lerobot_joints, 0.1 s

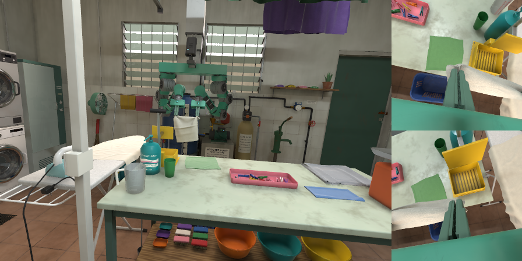R joints -37 -52 63 118 28 -129 -105, 328 -85 317, 52 0 -86, 0 -100 0, 2. L joints -37 -53 64 118 27 -128 -105, 328 81 317, 52 0 -85, 0 -100 0, 2. Torso joints 421. Base. Camera 1771 199 488, -98 -8 -18, -9 99 5
{"right_j1.pos": -36.9, "right_j2.pos": -52.2, "right_j3.pos": 63.4, "right_j4.pos": 118.4, "right_j5.pos": 27.8, "right_j6.pos": -129.5, "right_j7.pos": -104.9, "right_grip.pos": 2, "left_j1.pos": -37.3, "left_j2.pos": -53.4, "left_j3.pos": 64.5, "left_j4.pos": 118.0, "left_j5.pos": 26.8, "left_j6.pos": -128.3, "left_j7.pos": -105.3, "left_grip.pos": 2, "t1.pos": 421.5, "forward.pos": 0.0, "left.pos": 0.0, "turn_left.pos": 0.0}

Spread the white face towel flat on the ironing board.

{"right_j1.pos": -37.2, "right_j2.pos": -51.8, "right_j3.pos": 63.5, "right_j4.pos": 117.9, "right_j5.pos": 27.7, "right_j6.pos": -129.5, "right_j7.pos": -104.6, "right_grip.pos": 5, "left_j1.pos": -36.8, "left_j2.pos": -53.4, "left_j3.pos": 64.3, "left_j4.pos": 118.2, "left_j5.pos": 27.0, "left_j6.pos": -128.1, "left_j7.pos": -105.9, "left_grip.pos": 0, "t1.pos": 421.5, "forward.pos": -12.4, "left.pos": -22.1, "turn_left.pos": -0.4}
